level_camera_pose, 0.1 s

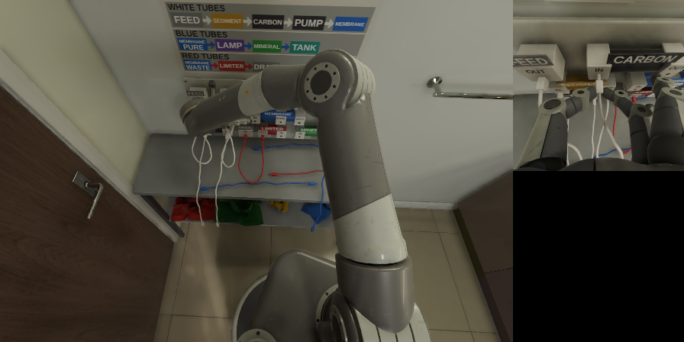R -129 699 675, 11 66 74, 99 0 -14, 7, tips 0 -15 174, 30 97 176, 0 15 177, -30 103 174. Base. Head 22 60. Camera 1770, 0 86 50, 100 0 0
R468675419511566574599500486007t500500500i500500500m500500500r500500500 B500500500 E500500

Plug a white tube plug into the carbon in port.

R468675421512553584599499486000t500521490m500466482r500506496
